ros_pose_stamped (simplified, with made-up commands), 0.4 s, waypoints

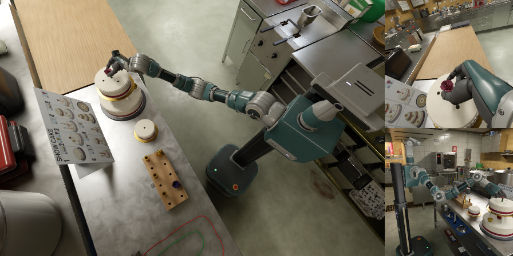R 340 -847 1102, 66 -39 -64, -51 -86 0, 17, tips 15 25 125, 15 68 126, 6 45 67, -10 41 59, -22 40 54. Base. Camera 567 -173 1822, -35 -21 -91, -65 75 8
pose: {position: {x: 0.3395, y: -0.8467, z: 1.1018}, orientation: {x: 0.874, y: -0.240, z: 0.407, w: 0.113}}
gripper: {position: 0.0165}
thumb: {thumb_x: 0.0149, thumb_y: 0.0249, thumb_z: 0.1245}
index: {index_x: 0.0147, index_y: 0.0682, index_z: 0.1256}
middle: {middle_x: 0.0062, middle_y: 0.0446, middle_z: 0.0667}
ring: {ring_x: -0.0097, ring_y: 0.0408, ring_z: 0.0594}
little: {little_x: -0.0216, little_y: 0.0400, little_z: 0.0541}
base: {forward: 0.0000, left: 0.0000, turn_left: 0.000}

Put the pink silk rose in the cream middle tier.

pose: {position: {x: 0.3398, y: -0.8460, z: 1.0745}, orientation: {x: 0.874, y: -0.240, z: 0.407, w: 0.113}}
gripper: {position: 0.0019}
thumb: {thumb_x: 0.0151, thumb_y: 0.0299, thumb_z: 0.1236}
index: {index_x: 0.0152, index_y: 0.0632, index_z: 0.1247}
ring: {ring_x: -0.0099, ring_y: 0.0405, ring_z: 0.0598}
little: {little_x: -0.0213, little_y: 0.0400, little_z: 0.0542}
